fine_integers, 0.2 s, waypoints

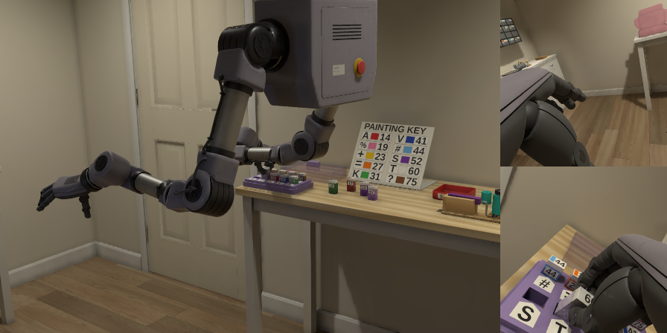R 543 -399 68, 12 -30 -94, 6 -95 31, 13, tips 15 32 124, 22 60 125, 5 60 125, -12 43 56, -28 40 50. L 532 435 123, 48 -8 -87, -72 -60 -34, 96, tips 15 12 123, 26 -105 124, 5 -106 125, -16 -106 122, -40 -102 103. Base. Camera -896 1216 572, 67 -71 -22, -73 -68 -3
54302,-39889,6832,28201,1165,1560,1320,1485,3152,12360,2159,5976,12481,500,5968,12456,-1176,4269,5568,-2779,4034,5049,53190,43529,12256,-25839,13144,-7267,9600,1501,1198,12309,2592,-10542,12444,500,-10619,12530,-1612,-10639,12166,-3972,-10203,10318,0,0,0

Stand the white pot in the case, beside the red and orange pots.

54567,-40173,6337,28681,1243,1034,43,1699,4714,11885,2054,5244,12224,500,5269,12167,-1165,4274,5560,-2740,3963,5122,53251,43501,12288,-25840,13141,-7274,9600,1500,1195,12310,2592,-10540,12445,500,-10616,12531,-1612,-10639,12166,-3972,-10202,10319,-16,-3,-1
